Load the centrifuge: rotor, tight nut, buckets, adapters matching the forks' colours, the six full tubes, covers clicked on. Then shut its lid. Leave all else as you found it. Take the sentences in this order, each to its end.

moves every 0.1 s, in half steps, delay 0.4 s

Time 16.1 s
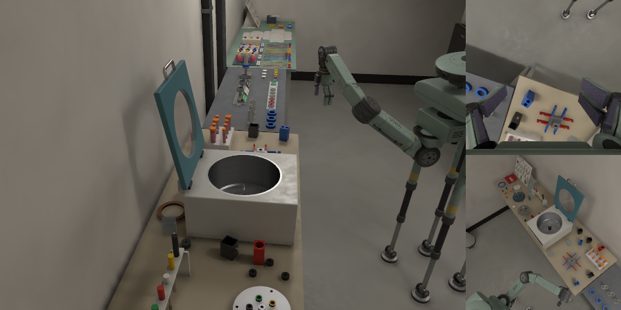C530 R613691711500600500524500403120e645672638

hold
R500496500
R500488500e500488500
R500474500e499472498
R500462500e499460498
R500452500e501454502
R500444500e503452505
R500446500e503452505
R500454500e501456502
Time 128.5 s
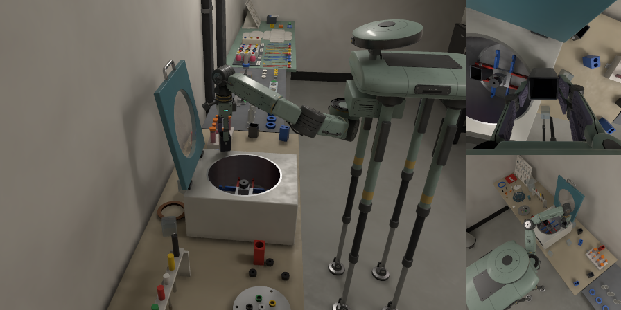C530 R491681596500600500486500599051e569648557

R502568429499520498500
R502572448500514500500
R502560468500508500500
R502536487498504501500
R500516496
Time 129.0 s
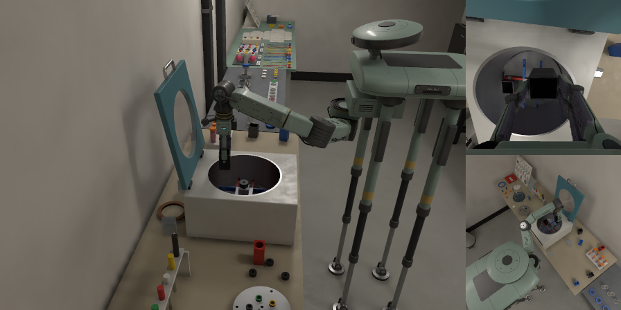C530 R492690570500600500507500600051e576656549

hold
hold
R501500502
hold
R500500500
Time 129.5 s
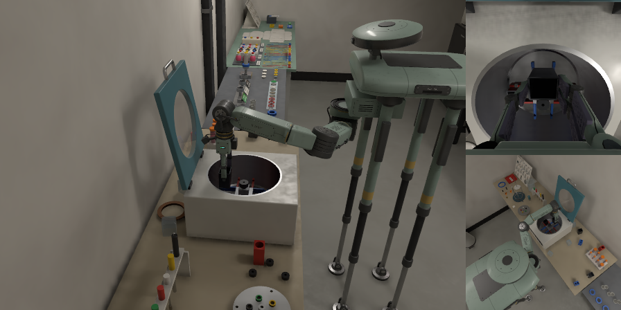C530 R492701564500600500513500599051e578661546

hold
hold
hold
R489518502
R482536501
R485542502
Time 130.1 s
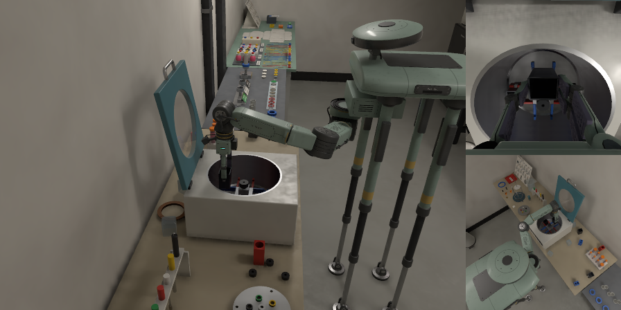C530 R492701564500600500512500599051e578661546

R494534501
R498520501
hold
hold
hold
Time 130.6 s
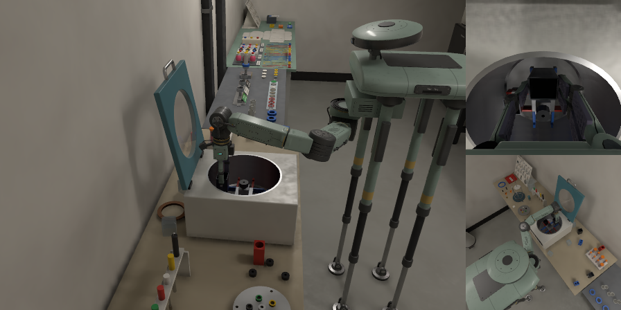C530 R489709565500600500512500599051e576665546

R500516500
R500534500
R500542500
R500538500
R500530500
R502524499
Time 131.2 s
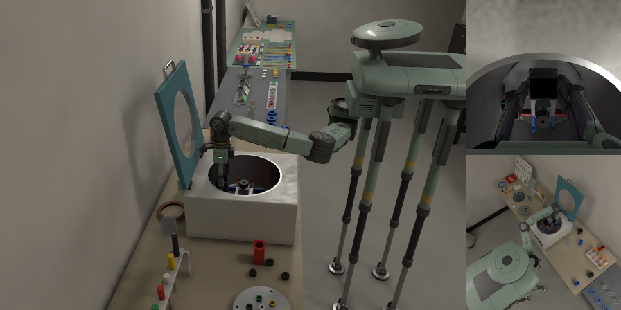C530 R489713564500600500512500599051e576667545

R500514500
hold
hold
R500502500500500500514
hold
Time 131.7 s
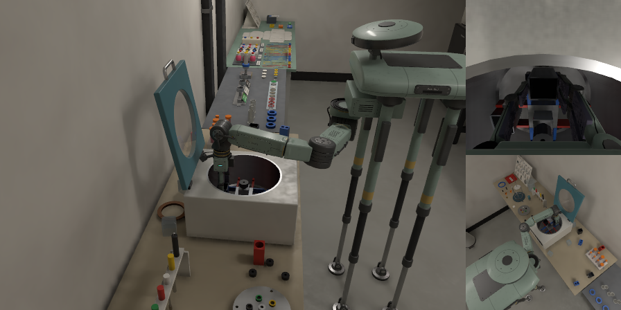C530 R489721564500600500512500599051e577670544

hold
hold
hold
hold
hold
hold
